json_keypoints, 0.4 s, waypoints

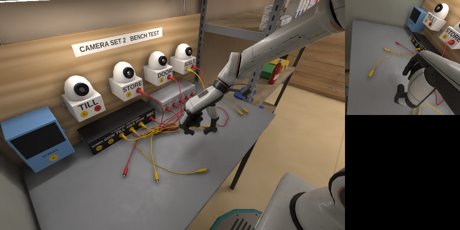R 492 -3 873, -18 12 -98, 66 75 -3, 19, tips 24 38 155, 24 95 156, 9 62 106, -14 57 94, -30 55 84. Base. Camera 240 401 1344, 55 -55 -63, -71 -71 0
{"arm": {"points": [513.4, -16.6, 990.0, 479.0, -17.3, 873.4, 504.7, 11.7, 872.1], "thumb": [23.8, 38.4, 155.1], "index": [24.3, 95.1, 156.2], "middle": [8.7, 61.9, 105.6], "ring": [-14.2, 57.2, 94.1], "little": [-29.9, 55.2, 84.5]}, "base": [0.0, 0.0, 0.000]}

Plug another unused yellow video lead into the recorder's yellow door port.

{"arm": {"points": [555.4, -81.9, 975.7, 511.7, -93.1, 862.8, 522.5, -55.9, 861.6], "thumb": [23.6, 37.9, 155.6], "index": [24.4, 95.6, 156.3], "middle": [8.6, 62.0, 105.8], "ring": [-14.3, 56.8, 93.2], "little": [-30.0, 55.8, 83.8]}}
